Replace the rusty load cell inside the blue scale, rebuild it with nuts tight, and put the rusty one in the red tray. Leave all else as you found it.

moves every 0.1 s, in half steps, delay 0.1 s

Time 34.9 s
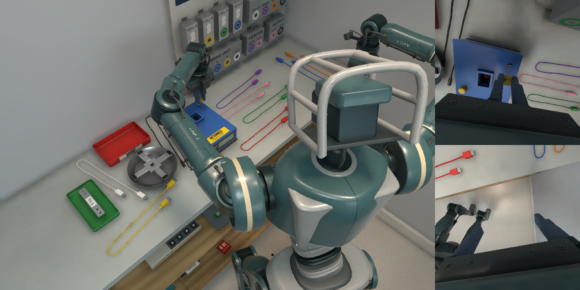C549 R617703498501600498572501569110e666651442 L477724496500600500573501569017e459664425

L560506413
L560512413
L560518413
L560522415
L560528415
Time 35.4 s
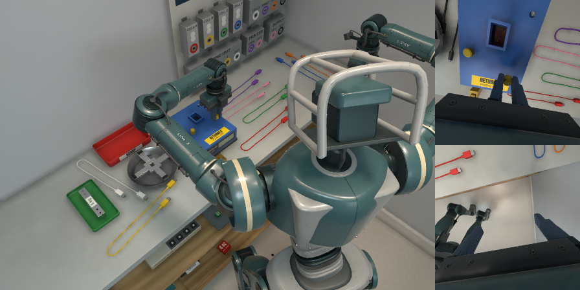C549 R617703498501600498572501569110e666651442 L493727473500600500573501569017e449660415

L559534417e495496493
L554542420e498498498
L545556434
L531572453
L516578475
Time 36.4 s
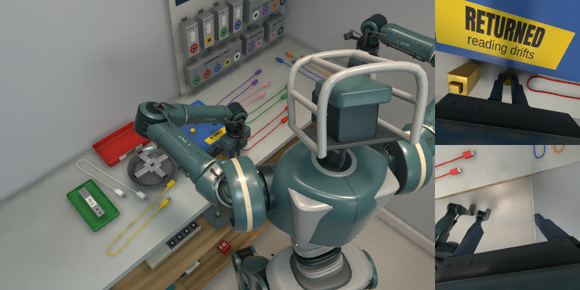C549 R617703498501600498572501569110e666651442 L508752451500600499573501569017e449668417

hold
hold
L500506502500500500516
hold
hold
hold
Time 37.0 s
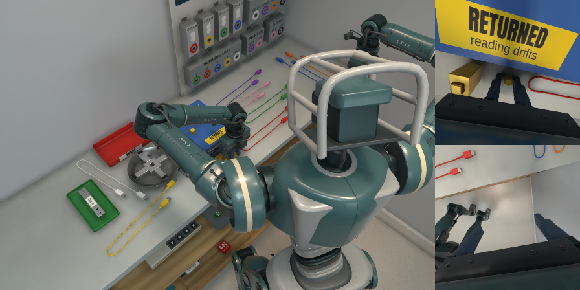C549 R617703497501600498572501569110e666651442 L508752451500600499573501569033e448668417

L502496502
L502474502
L495444505
L482420506e491456476
L464414513
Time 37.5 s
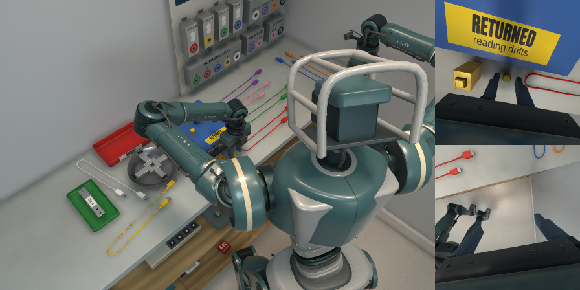C549 R617704498501600498572501569110e666651442 L508747452500600499573501569033e448665416

L444422521
L429434525
L420444528
L415452531
L411458532500500502500
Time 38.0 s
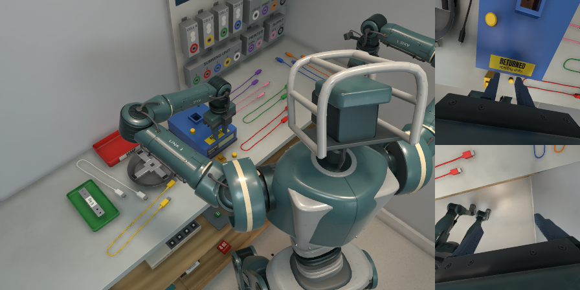C549 R617703498501600498572501569110e666651442 L491726458500600499573500569033e440658403

L409472531
L414492530
L431520524
L464548513
L491560504e499516506
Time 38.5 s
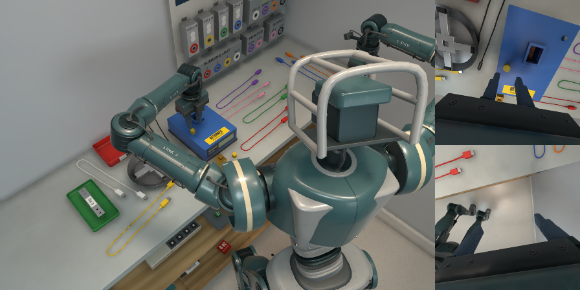C549 R617703498501600498572501569110e666651442 L470725465500600499573501569033e437662399

L500550500
L502532500
L500516500
hold
hold
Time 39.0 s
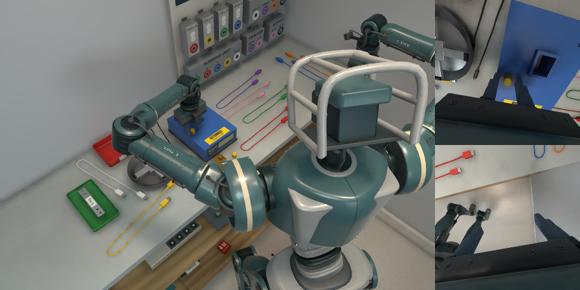C549 R617703498501600498572501569110e666651442 L469734465500600499573501569033e437664400

hold
L500498500500500500467
hold
hold
hold
hold
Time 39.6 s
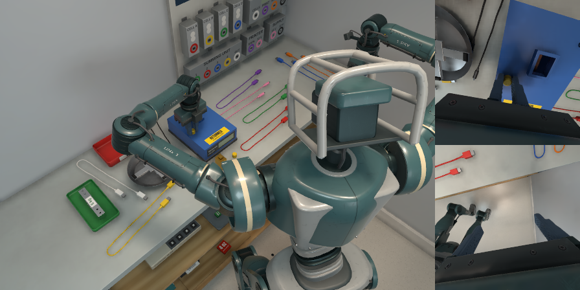C549 R617704498501600498572501569110e666651442 L470734466500600499573501569018e437664400

hold
L500496498
L500484498
L500472500
L502458500
L501462494
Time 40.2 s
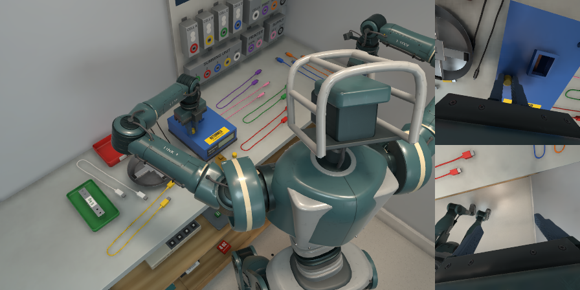C549 R617703498501600498572501569110e666651442 L470730466500600499573501569017e437662399

L501468484
L505478460
L510500426
L513526405
L512544398e470522430
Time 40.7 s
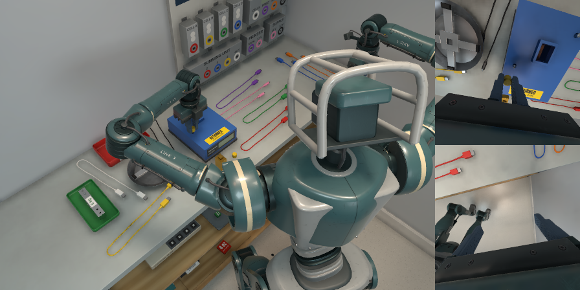C549 R617703498501600498572501569110e666651442 L471725457499600499573501569017e434662392

L510556406e477526438
L510572416e481530447
L507580440
L505582468
L502570492
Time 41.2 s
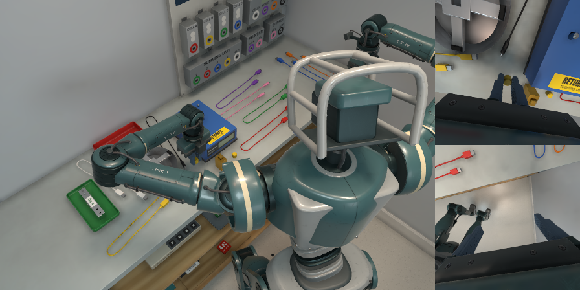C549 R617703497501600498572501569110e666651442 L474741434499600499573501569017e428669378

L500552500
L500532502
hold
hold
hold
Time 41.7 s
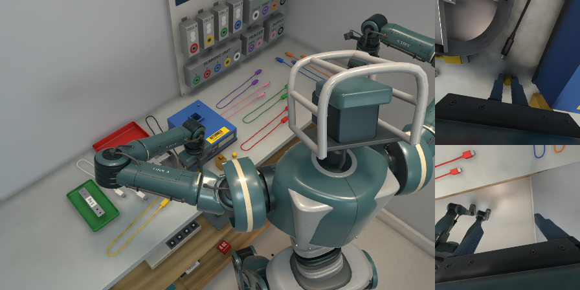C549 R617703497501600498572501569110e666651442 L474752433500600499573501569017e428672380

R472506498503500505460 L498506500500500500510
R440512493507500508460
R410516489510500510460
R396518488512500511500e471484518
R390518486514500511500
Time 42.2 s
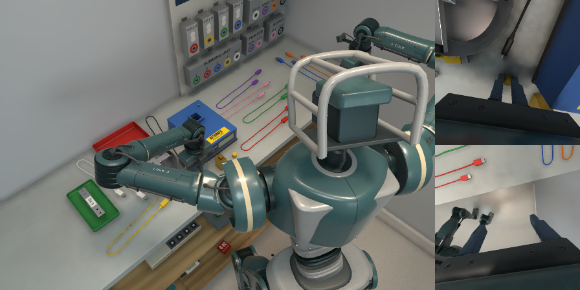C549 R604706496495600503572501569084e662649445 L474752433500600499573501569022e428673379

R388520486513500513500 L502500502
R388520486513500513500 L502478502
R388518486513500513500 L500452502500506500500
R391518484513500513500e443484526 L490442498500544500500
R389518484513500515500e437482525 L481446494500584500500
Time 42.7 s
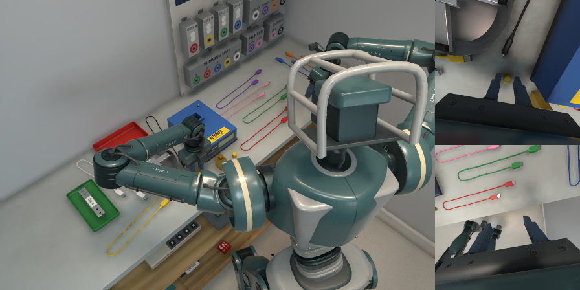C549 R578711492486598514572501569067e652647451 L474748433500600499574501567027e428671378

R389520484513500513500 L469454491500604500500
R389518484513500513500 L462460488500610500500
R389518484513500513500 L458468487500610500500
R392518487513500513500 L458470487500610500500e497506456
R390518486513500513500 L456472486500610500500
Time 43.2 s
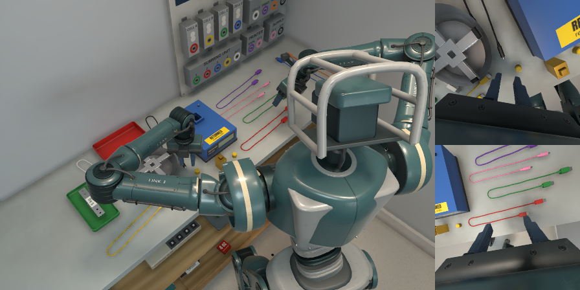C549 R545716487474593527572501569067e628643459 L465735430500600500597500476027e427672365

R389518484513500513500e408496510 L454472486500612502500
R391516484513500513500e405498504 L454474486500612502500
R391518484513500513500e406504500 L454474486498612500500
R391518484513500513500e404514497 L454474484498612500500
R391516484513500513500e406518492 L454476486500612502500
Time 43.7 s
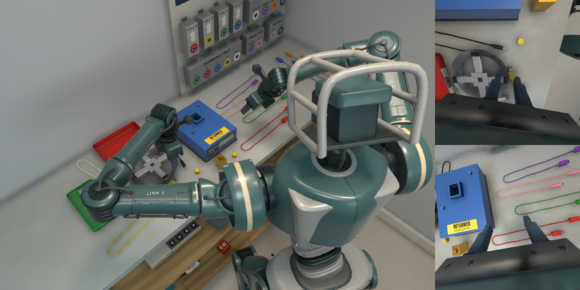C549 R519721483464586536572501569067e608644460 L454729427500600500541500409027e427675357

R391516484513500513500e405524487 L454478486500610502500
R390516486513500513500e406528481 L454478486498606502500
R393516485513500513500 L464482488498584502500
R399514486514500511500 L475488491500560500500
R421508489510500508500e440540485 L489496495500532500500
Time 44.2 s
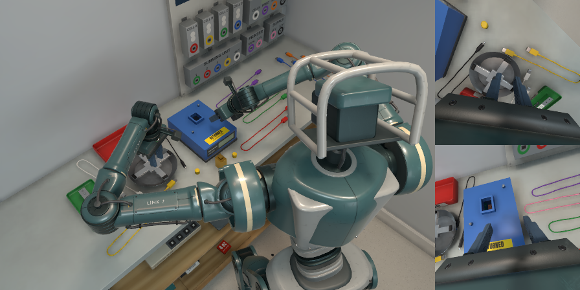C549 R488726477454576546572502569067e579653454 L442722423500600499448499415027e427679350

R446504494507500506500e464540494 L496500499
R475504501505500505500e485526501
Re496510501
R500500502
hold
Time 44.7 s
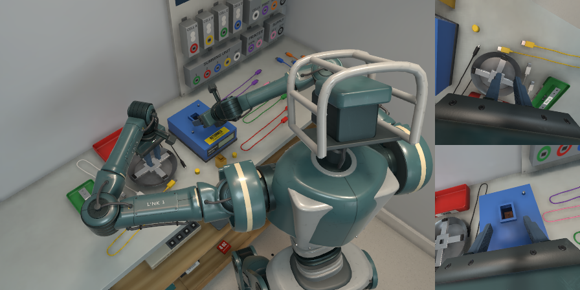C549 R478727476451572550572502569067e574658454 L441722423500600499440499420027e427679350

L500500500
hold
R499500504
R486506517500500498500e491524502
R473516529e483550504
R478526524500502498500
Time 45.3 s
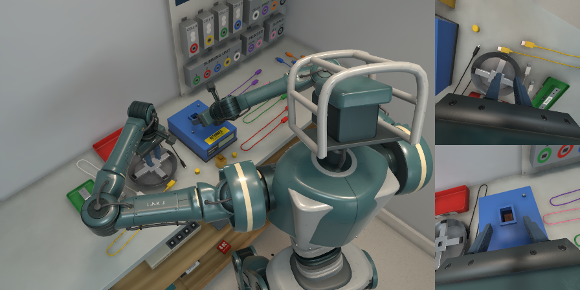C549 R476728478452572550572501569067e573660454 L441722423500600499440499420027e427679350

R492528510
R499520504
hold
R498502500
hold
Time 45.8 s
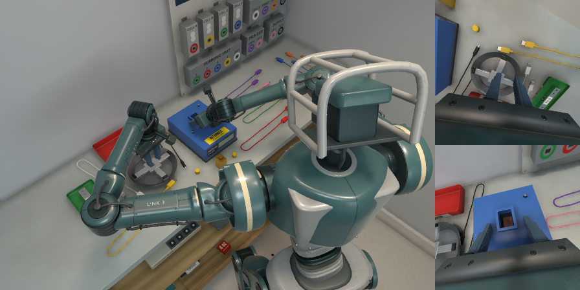C549 R474733481452572550573500569067e570667454 L441722423500600499440499420027e427679350

hold
hold
R500500500500500500460
R500500500500500500460
R500500500500500500460
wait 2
R500500500500500500460
R500500500500500500460
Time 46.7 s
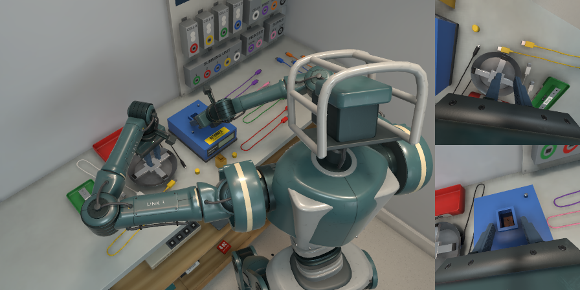C549 R474733481452572550573500569046e570667454 L441722423500600499440499420027e427679350

R500500500500500500460
R500500500500500500490
R500500500500500500490
R500494500500500500490
R498480498
R498456500
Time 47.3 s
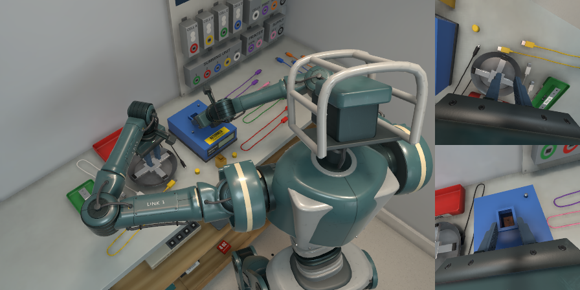C549 R474732481452572550573500569041e570667454 L441722423500600499440499420027e427679350

R500432500
R502412500
R503398503
R526406512
R563440528
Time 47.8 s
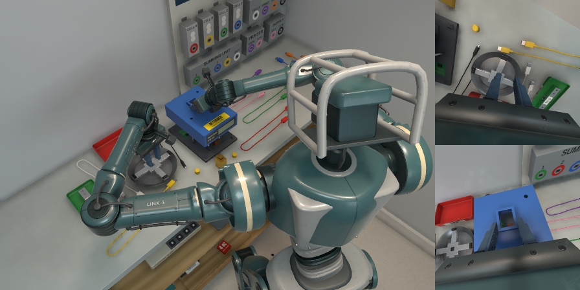C549 R474712481452572550573500569041e573658453 L441722423500600499440499420027e427679350

R593472543e591466532
R604490549e599476532
R603500545e598486528
R605502545e599492524
R605506545e599498517
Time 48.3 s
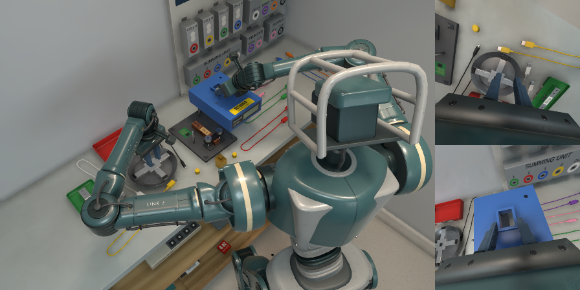C549 R501706493452572550573500569041e601650462 L441722423500600499440499420027e427679350

R604506547e598502511
R603508545e595506504
R603508545e595508498
R601508545e592510493
R603508545e588512489
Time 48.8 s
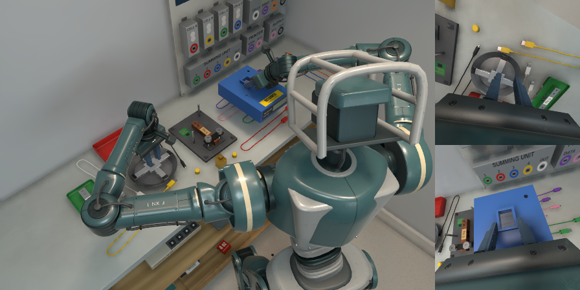C549 R528709506452572550572500569041e626652463 L441722423500600499440499420027e427679350

R590508538e574512488
R565506529
R539504517
R517502508
hold
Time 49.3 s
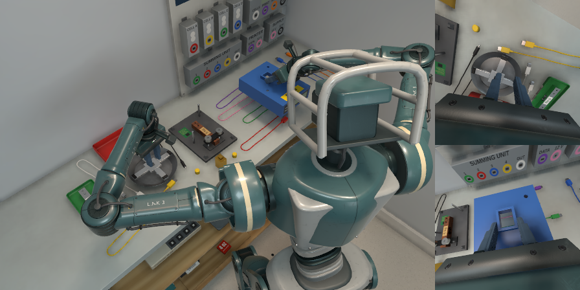C549 R543710512452572550573500569041e639654461 L441722423500600499440499420027e427679350

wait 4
R498498498
hold
hold
hold
L521504517500514500508
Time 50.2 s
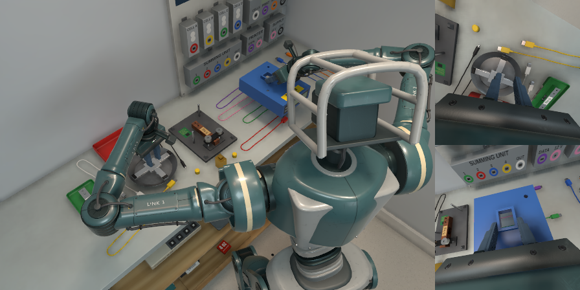C549 R543710512452572550573500569041e639654461 L441722423500600499440499420027e427679350

L543508538500530500500
L563512557500542500500
L576514566500550500500
L583516569500554500500e508450596
L583516571500554498500
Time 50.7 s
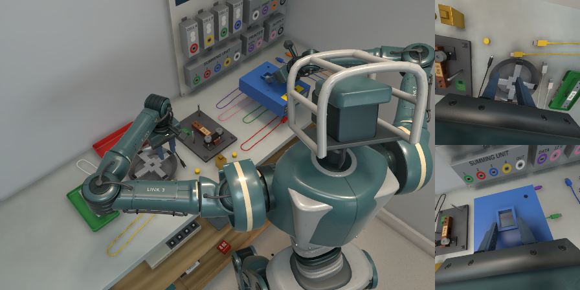C549 R543710512452572550573500569041e639654461 L453725433499600499420499440035e427672364

L583516571500554498500
L583516571500554498500
L581516569502554500500
L576514566502550500500
L559510550500540498500
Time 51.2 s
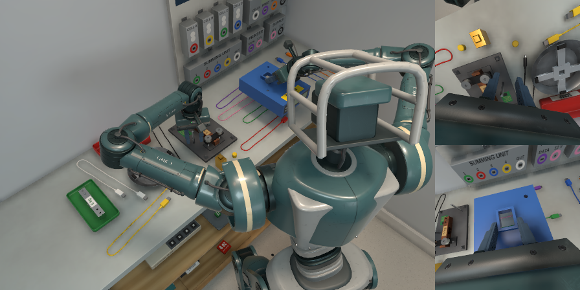C549 R543710512452572550573500569041e639654461 L475729452499600499401499485035e433663391

L542506534500528498500
L521502517502514500500
L507502508
hold
hold
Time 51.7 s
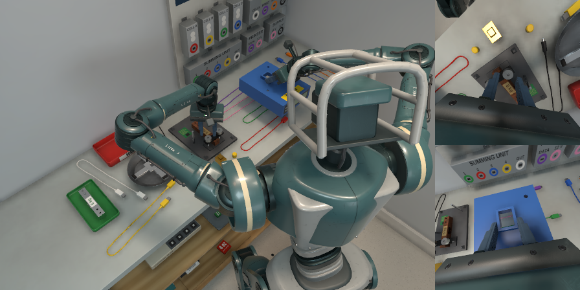C549 R543710512452572550573500569041e639654461 L484731460499600499400499507035e439663402

hold
hold
L498518500500500498500e500500500
L496536499498500498500
L498538500
L498530500
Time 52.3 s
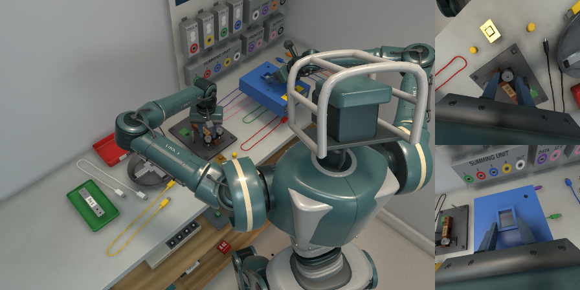C549 R543710512452572550573500569041e639654461 L484736460500600499400500507035e439664403

L500518500
hold
hold
L500500500
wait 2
L500500500500500500465
hold
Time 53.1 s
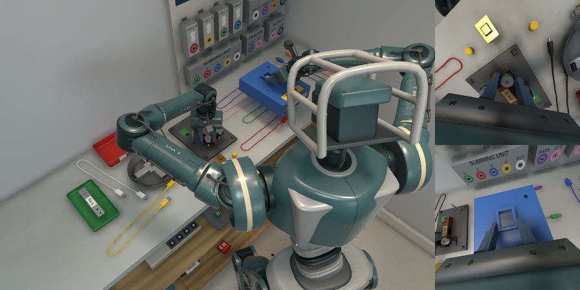C549 R543710512452572550573500569041e639654461 L484739460500600499400500507035e439665403

hold
hold
hold
hold
L498500500500474500500
L498500500500430502500
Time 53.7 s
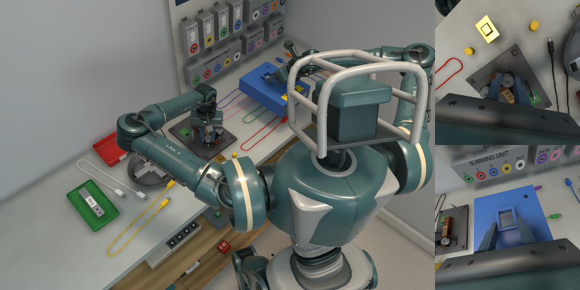C549 R543710512452572550573500569041e639654461 L484739460501600499400501507025e439665403

L498500502500396502500e502492500
L500498502500386500500
L498498500500386500500
L500498500500386500500e504488501
L500498500500386502500
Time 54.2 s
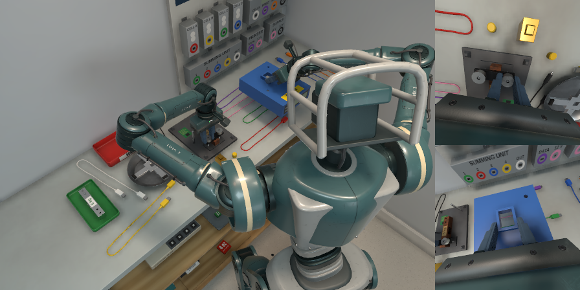C549 R543710512452572550573500569041e639655461 L484739460501600499436499423023e439664404

L500498500500384502500
L500498500500386502500
L500498500500386502500e505486503
L500498500500384502500
L500498500498384502500
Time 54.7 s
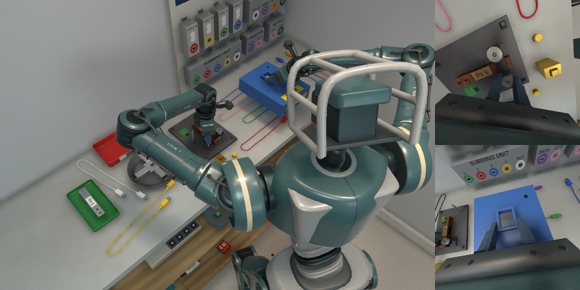C549 R543710512452572550573500569041e639654461 L484739460500600499534499406023e440661404

L500498500498388502500e505488503
L500498500498386502500
L500498500500386500500
L500498500500386500500e506486501
L500498502500386500500
